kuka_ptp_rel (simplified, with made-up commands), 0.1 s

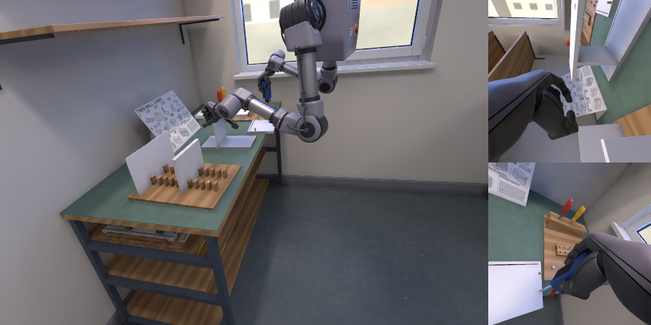R joints 1 19 118 4 -84 24, 470 -378 1012, 0 -2 -100, 95 -31 1, 35, tips 15 20 124, 22 69 126, 5 70 126, -13 68 122, -31 63 109. L joints -15 9 128 34 -45 -81, 481 245 1026, 80 20 -57, -38 90 -21, 6, tips 16 -31 108, 22 -62 110, 5 -43 74, -11 -40 66, -27 -38 59. Torso joints 577. Base. Camera -272 1140 1417, 47 -75 -47, -87 -48 -11

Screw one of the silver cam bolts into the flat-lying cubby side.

R: PTP_REL {A1 -0.13, A2 0.03, A3 -0.04, A4 0.00, A5 0.17, A6 0.04}
R: GRIP(19.8)
L: GRIP(6.8)
